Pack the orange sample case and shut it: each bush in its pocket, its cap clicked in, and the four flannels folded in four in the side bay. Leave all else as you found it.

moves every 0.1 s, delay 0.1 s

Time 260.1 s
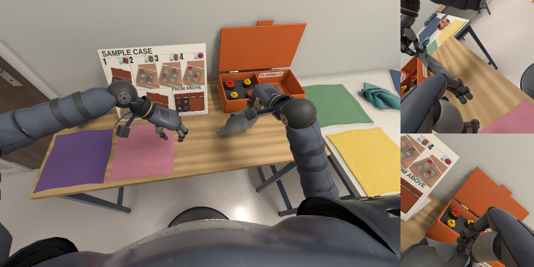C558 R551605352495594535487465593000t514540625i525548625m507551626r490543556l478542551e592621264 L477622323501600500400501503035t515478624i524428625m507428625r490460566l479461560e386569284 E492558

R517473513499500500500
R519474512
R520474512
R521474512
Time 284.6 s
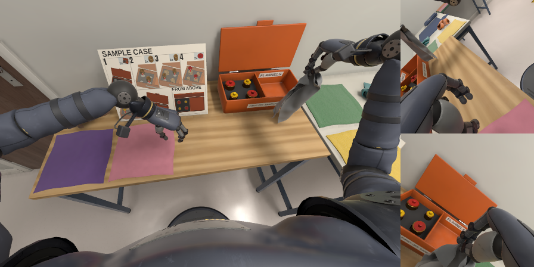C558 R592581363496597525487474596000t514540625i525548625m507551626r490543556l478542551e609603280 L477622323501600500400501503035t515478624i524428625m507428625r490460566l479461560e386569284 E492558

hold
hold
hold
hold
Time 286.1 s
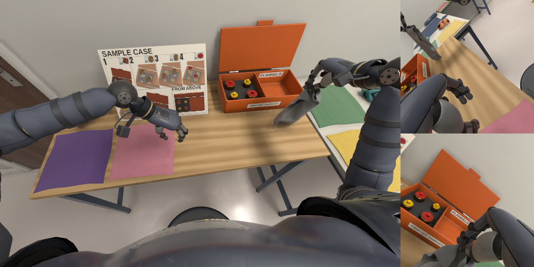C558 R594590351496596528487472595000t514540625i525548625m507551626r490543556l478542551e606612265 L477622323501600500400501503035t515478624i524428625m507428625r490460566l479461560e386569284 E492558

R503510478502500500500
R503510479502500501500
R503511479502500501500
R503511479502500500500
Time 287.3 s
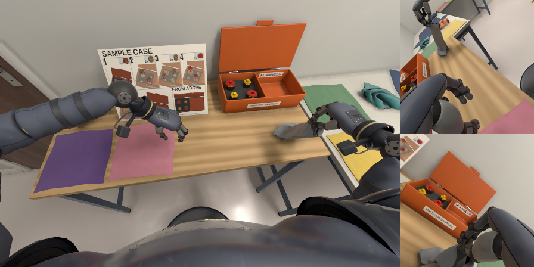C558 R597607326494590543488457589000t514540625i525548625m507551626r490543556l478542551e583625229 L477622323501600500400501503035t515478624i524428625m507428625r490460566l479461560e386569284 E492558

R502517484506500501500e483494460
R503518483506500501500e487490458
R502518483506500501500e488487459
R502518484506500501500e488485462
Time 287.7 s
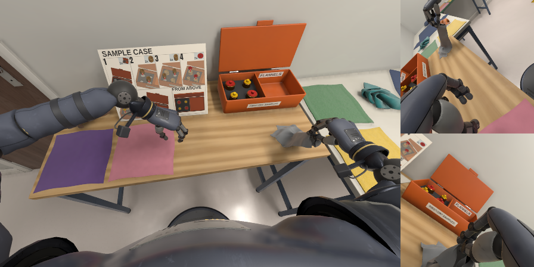C558 R598614320493586550488449585000t514540625i525548625m507551626r490543556l478542551e577621212 L477622323501600500400501503035t515478624i524428625m507428625r490460566l479461560e386569284 E492558

R502519485506500501500e489484465
R502520485507500501500e490484468
R502520486507500501500e491484472
R502520486507500501500e490486477
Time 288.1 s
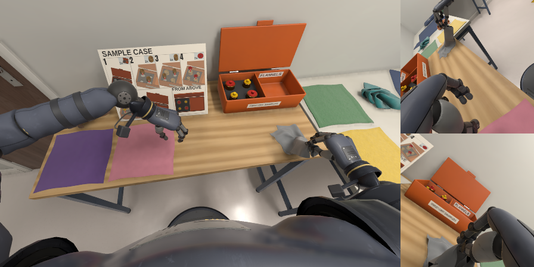C558 R599622314491581559489441580000t514540625i525548625m507551626r490543556l478542551e572614199 L477622323501600500400501503035t515478624i524428625m507428625r490460566l479461560e386569284 E492558

R502520487507500501500e489488482
R502521487507500501500e489492487
R501521488507500501500e487496492
R501521488507500501500e486499496
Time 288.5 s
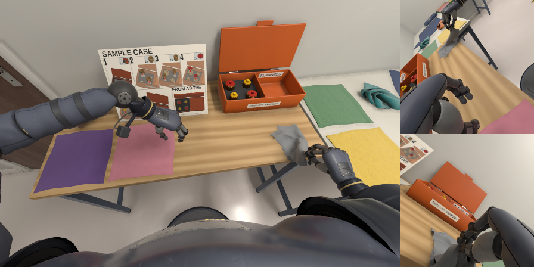C558 R600630309490574567490433573000t514540625i525548625m507551626r490543556l478542551e567611193 L477622323501600500400501503035t515478624i524428625m507428625r490460566l479461560e386569284 E492558

R501522488507500501500e487501499
R502522489507500501500e489502501
R502519490506500501500e492502501
R501515492505500500500e495501501
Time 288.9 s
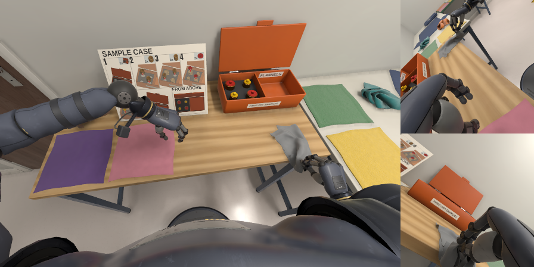C558 R600639304489567574491425566000t514540625i525548625m507551626r490543556l478542551e562611193 L477622323501600500400501503035t515478624i524428625m507428625r490460566l479461560e386569284 E492558

R500509495503500500500e498500500
R500503498
hold
hold
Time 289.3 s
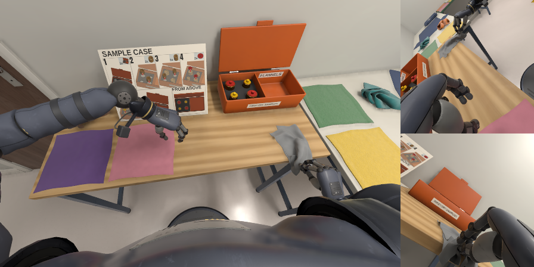C558 R600641303489564576492424564000t514540625i525548625m507551626r490543556l478542551e562612193 L477622323501600500400501503035t515478624i524428625m507428625r490460566l479461560e386569284 E492558

hold
hold
hold
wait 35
R500494504498500500500e512493493
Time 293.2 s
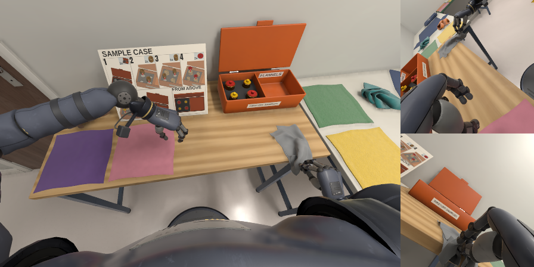C558 R600641303489565576491424564000t514540625i525548625m507551626r490543556l478542551e562611193 L477622323501600500400501503035t515478624i524428625m507428625r490460566l479461560e386569284 E492558

R500488507494500499500e523487488
R499483509491500499500e532482486
R499481511490500499500e539477487
R500479512490500498500
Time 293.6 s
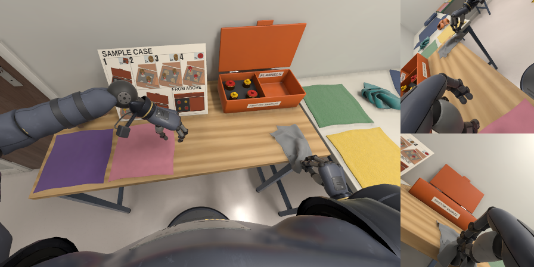C558 R600636306490572569491430571000t514540625i525548625m507551626r490543556l478542551e575604188 L477622323501600500400501503035t515478624i524428625m507428625r490460566l479461560e386569284 E492558

R500480513490500498500e554467495
R499483513490500499500e557465501
R499486513490500499500e555464507
R496486514489499499500e545475514
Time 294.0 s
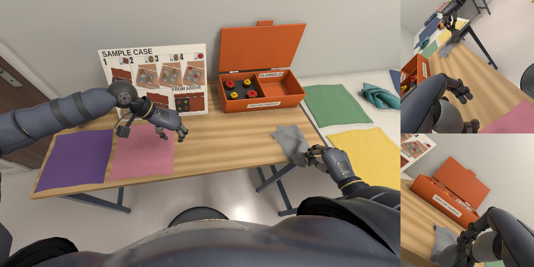C558 R600629311492582557489442581000t514540625i525548625m507551626r490543556l478542551e599589188 L477622323501600500400501503035t515478624i524428625m507428625r490460566l479461560e386569284 E492558

R495487518487499499500e526502522
R497489521485501498500e513524530
R500489522483502497500e516525538
R500491522483501497500e526513544
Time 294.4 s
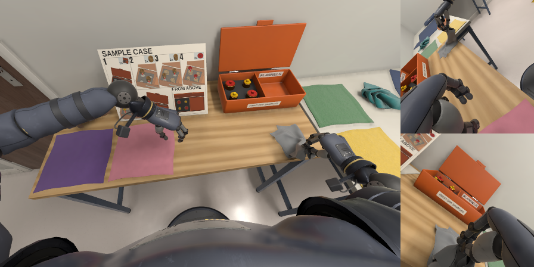C558 R599624318494591540487460591000t514540625i525548625m507551626r490543556l478542551e608594200 L477622323501600500400501503035t515478624i524428625m507428625r490460566l479461560e386569284 E492558

R500494522483500498500e532502548
R499497523483500498500e535494551
R498499523483500498500
R497501523483500497500
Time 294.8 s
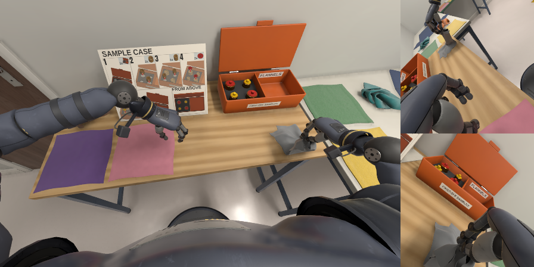C558 R598622327497599516486484598000t514540625i525548625m507551626r490543556l478542551e622592222 L476622323501600500400501503035t515478624i524428625m507428625r490460566l479461560e386569284 E492558

R497504524484500497500
R498506524484500498500
R498508523484500498500
R498509521486500498500
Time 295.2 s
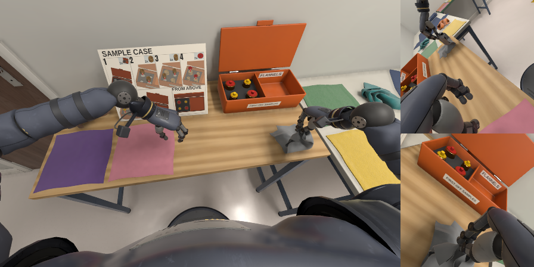C558 R598625336500600491486509599000t514540625i525548625m507551626r490543556l478542551e633580245 L477622323501600500400501503035t515478624i524428625m507428625r490460566l479461560e386569284 E492558

R499509518488500498500
R500509515490500498500e501484535
R501510514490500499500
R500514515489500499500
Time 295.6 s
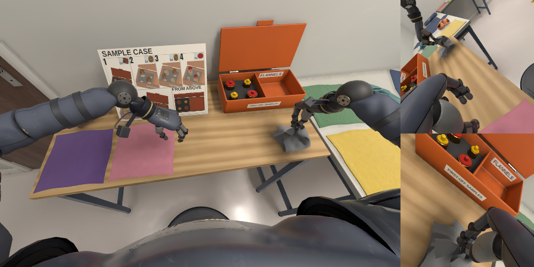C558 R598629342504596473487527595000t514540625i525548625m507551626r490543556l478542551e634573261 L477622323501600500400501503035t515478624i524428625m507428625r490460566l479461560e386569284 E492558

R499516517488500499500
R498518518489500498500
R498517516490500498500
R498514513491500498500
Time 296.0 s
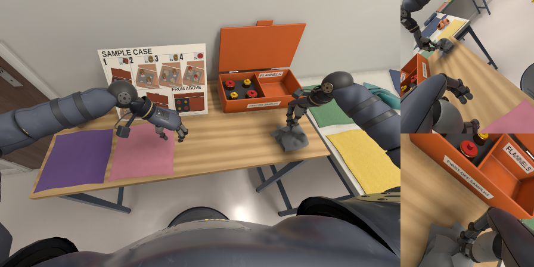C558 R598635349505590457488543589000t514540625i525548625m507551626r490543556l478542551e625585274 L477622323501600500400501503035t515478624i524428625m507428625r490460566l479461560e386569284 E492558

R499509509494500499500
hold
hold
R500500499
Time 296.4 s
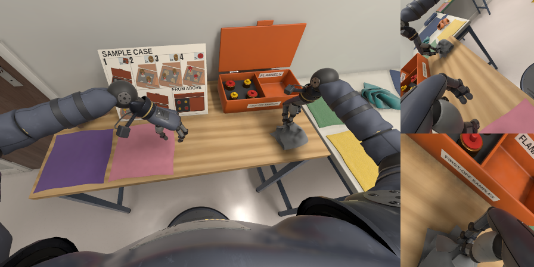C558 R597639351506587450488550586000t514540625i525548625m507551626r490543556l478542551e622587279 L477622323501600500400501503035t515478624i524428625m507428625r490460566l479461560e386569284 E492558

hold
R500500500
hold
hold
hold
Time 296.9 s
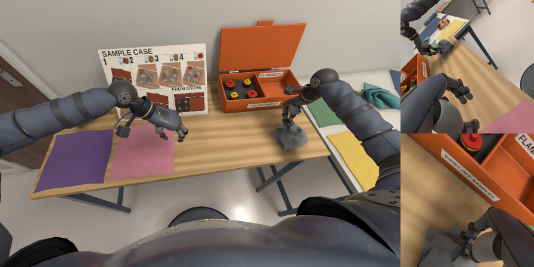C558 R597639351506587451488550586000t514540625i525548625m507551626r490543556l478542551e622587279 L477622323501600500400501503035t515478624i524428625m507428625r490460566l479461560e386569284 E492558

hold
hold
hold
R500500500499500500500
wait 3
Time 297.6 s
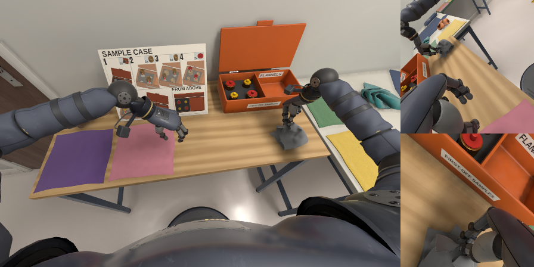C558 R597639351506586450488550586000t514540625i525548625m507551626r490543556l478542551e622587279 L477622323501600500400501503035t515478624i524428625m507428625r490460566l479461560e386569284 E492558

hold
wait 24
R500503503498500499500
R499507506496500499500
R498508508494500499500
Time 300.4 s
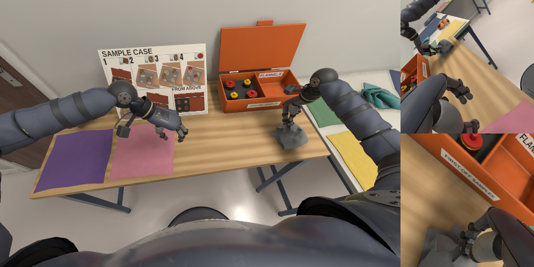C558 R597640352507585448489552585000t514540625i525548625m507551626r490543556l478542551e620588282 L477622323501600500400501503035t515478624i524428625m507428625r490460566l479461560e386569284 E492558

R499507508494500499500
R499505505
hold
hold
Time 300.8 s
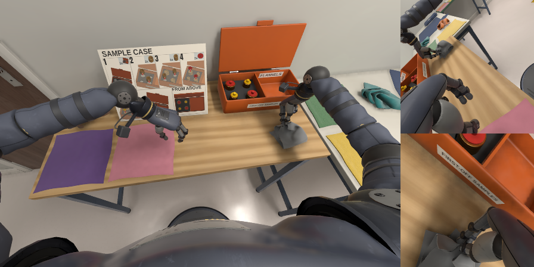C558 R597642354508582443489557581000t514540625i525548625m507551626r490543556l478542551e617590285 L477622323501600500400501503035t515478624i524428625m507428625r490460566l479461560e386569284 E492558

hold
hold
Rt504528487i495490495m498489492r500499502l501499501
Rt502507496i499504499m499503497r500498506l501498505
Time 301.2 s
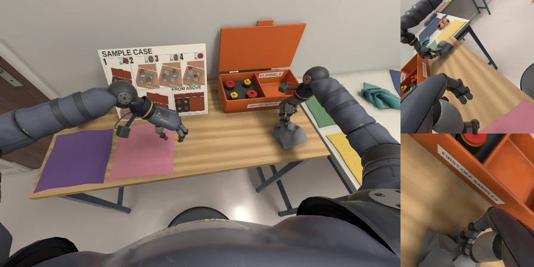C558 R597642354508582443489557581000t514540625i525548625m507552626r490543556l478542551e617590285 L477622323501600500400501503035t515478624i524428625m507428625r490460566l479461560e386569284 E492558

Rt501489499i499516500m500513499
Rt502485500i501517501m502514500r500499507
Rt502482501i499517500m502513501l500500502
Rt500492500i499507500m501505500r500499503l500500502
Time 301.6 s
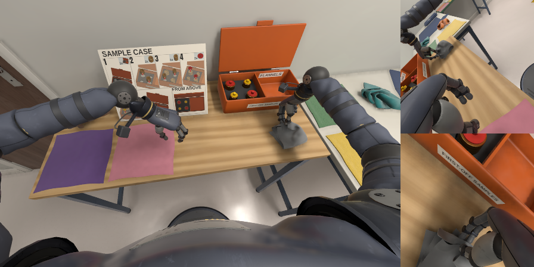C558 R597642354508582443489557581018t515531624i525564626m506564625r490541563l479540556e617590285 L477622323501600500400501503035t515478624i524428625m507428625r490460566l479461560e386569284 E492558

Rt500498500i499501500m500501500r500500502
Rl500500502
hold
Rt500501500
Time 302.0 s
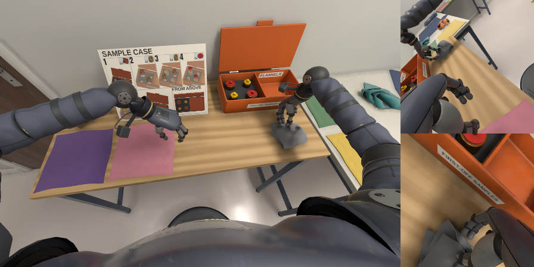C558 R597642354508582443489557581026t515527624i524567626m506567625r490540566l478540559e617590285 L477622323501600500400501503035t515478624i524428625m507428625r490460566l479461560e386569284 E492558

Rl500499501
hold
R500499500
R500496503
R499492506501500501500
R498490507
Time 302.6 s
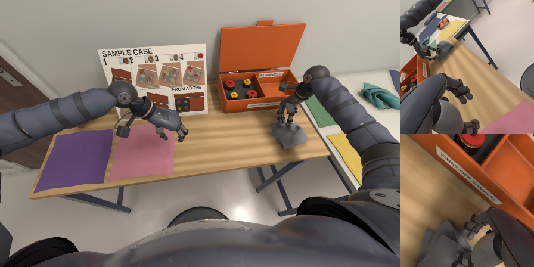C558 R597640356507582444489557582025t515527624i524567626m506567625r490540566l478539560e616589286 L477622323501600500400501503035t515478624i524428625m507428625r490460566l479461560e386569284 E492558

R499489507501499500500
R499489508502499500500
R500489507503499501500
R501489504505497502500
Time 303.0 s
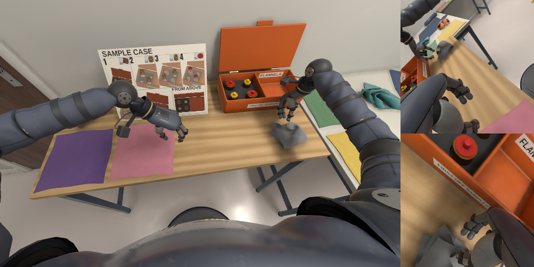C558 R597636359507584446487554583025t515527624i524567626m506567625r490540566l478539560e616588288 L477622323501600500400501503035t515478624i524428625m507428625r490460566l479461560e386569284 E492558

R503488502507494502500
R505488499509492503500
R506489497511490505500
R507488497512489505500
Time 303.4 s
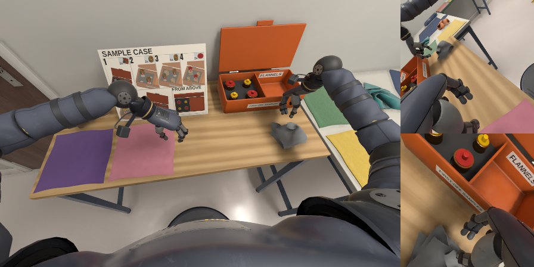C558 R598631359508591458475542587025t515527624i524567626m506567625r490540566l478539560e621586283 L477622323501600500400501503035t515478624i524428625m507428625r490460566l479461560e386569284 E492558

R508488497511489505500
R508488497511490505500
R507489497511490505500
R506488497512489505500
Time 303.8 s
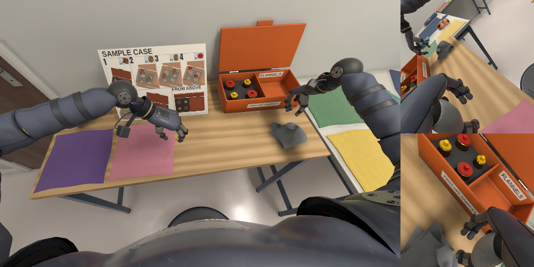C558 R601627359507597475459525588025t515527624i524567626m506567625r490540566l478539560e627582274 L477622323501600500400501503035t515478624i524428625m507428625r490460566l479461560e386569284 E492558

R507488497512489505500
R508489497511489505500
R507490497510490505500
R506491498509491504500
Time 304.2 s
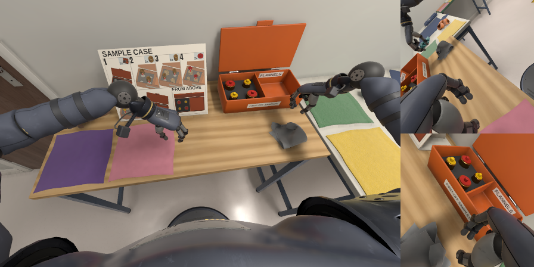C558 R604622359503600493444508583025t515527624i524567626m506567625r490540566l478539560e631578266 L477622323501600500400501503035t515478624i524428625m507428625r490460566l479461560e386569284 E492558

R505492498507493503500
R503496499504496502500
hold
R500500500
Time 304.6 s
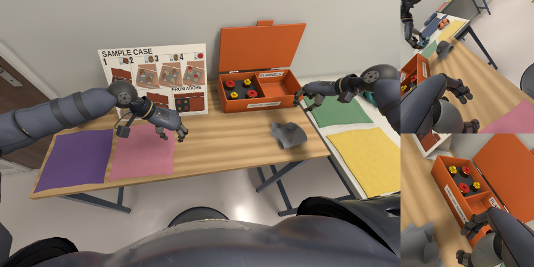C558 R606620358500600500438500579025t515527624i524567626m506567625r490540566l478539560e632578263 L477622323501600500400501503035t515478624i524428625m507428625r490460566l479461560e386569284 E492558

hold
hold
R499495500e501493499 L500495500e500495501
R500488500e501485499 L500488500e500487501
R500479500e501479499 L500480500e500480501
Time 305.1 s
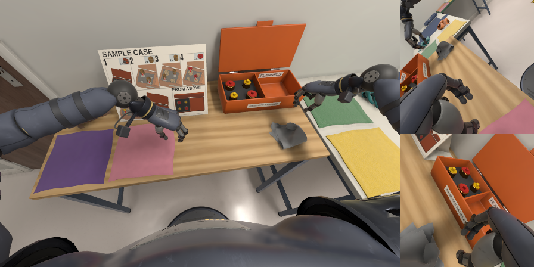C558 R605619358500600500438500579025t515527624i524567626m506567625r490540566l478539560e632577263 L477622323501600499400501503035t515478624i524428625m507428625r490460566l479461560e386568284 E492558

R500474499e501477499 L500474499e500478501
R500476499e501479499 L500475499e500479500
R500480500e500481499 L500479500e500480500
R500481500e500481500 L500481500e500480500
